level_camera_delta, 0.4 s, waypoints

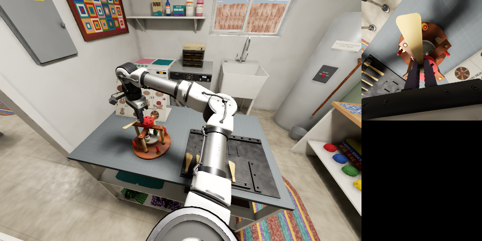R -202 390 460, -1 100 0, -74 -1 68, 11. Base. Camera 1441, 0 66 75, 100 0 0

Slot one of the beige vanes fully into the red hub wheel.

R500509500500500500489
